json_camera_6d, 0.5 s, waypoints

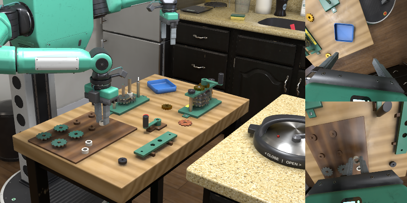R -167 61 1430, -1 92 40, 81 24 -54, 21. L 69 -280 1897, -1 92 38, -31 -37 88, 110. Base. Camera 699, 1 -92 -40
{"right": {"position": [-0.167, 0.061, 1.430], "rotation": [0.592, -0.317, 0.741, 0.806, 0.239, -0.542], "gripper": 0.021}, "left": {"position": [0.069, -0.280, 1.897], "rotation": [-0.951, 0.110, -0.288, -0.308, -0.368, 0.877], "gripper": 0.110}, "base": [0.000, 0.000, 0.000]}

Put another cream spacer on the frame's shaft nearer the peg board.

{"right": {"position": [-0.130, -0.074, 1.568], "rotation": [0.592, -0.317, 0.741, 0.806, 0.241, -0.541], "gripper": 0.013}, "left": {"position": [0.070, -0.280, 1.897], "rotation": [-0.951, 0.109, -0.288, -0.308, -0.367, 0.878], "gripper": 0.110}, "base": [0.000, 0.000, 0.000]}
